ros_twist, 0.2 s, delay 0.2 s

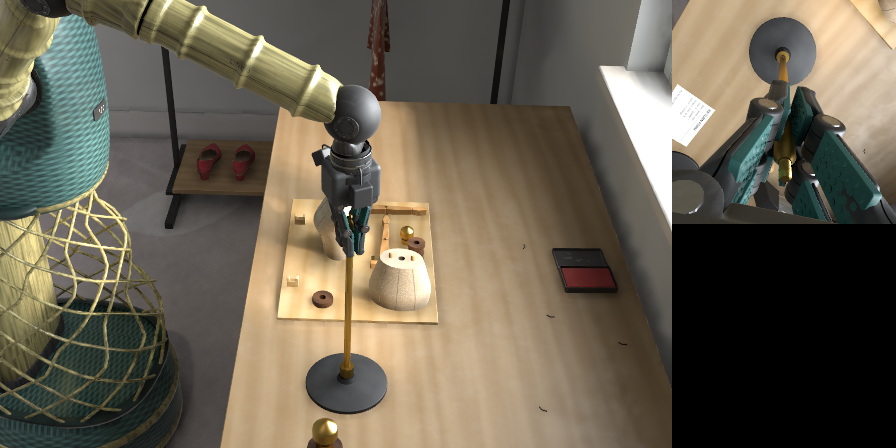R 837 -452 331, 1 1 -100, 83 56 1, 5. Base. Camera 1039 -1628 1220, -15 80 -58, 98 20 1

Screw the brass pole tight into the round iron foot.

twist: {linear: {x: 0.000, y: 0.002, z: 0.000}, angular: {x: -0.01, y: -0.01, z: -1.97}}
gripper: {position: 0.000}
cmd_vel: {linear: {x: 0.000, y: 0.000}, angular: {z: 0.00}}
